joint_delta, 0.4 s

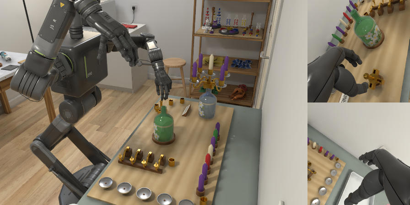R joints 116 57 -53 87 81 -115 25, 429 -377 1311, 0 0 -100, 100 0 0, 96, tips 15 -12 123, 21 106 124, 4 106 125, -13 107 122, -28 104 102. L joints 63 68 -70 132 65 -56 20, 369 177 908, 0 0 -100, -70 72 0, 49, tips 15 -17 124, 24 -79 125, 6 -81 125, -10 -40 66, -21 -39 59. Torso joints 286. Base. Camera 805 -1046 1571, -32 82 -48, 93 36 -2

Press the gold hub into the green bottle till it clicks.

L435487472476408553518507t500505500i500497500m500499500r500500500l501500501 B500500500
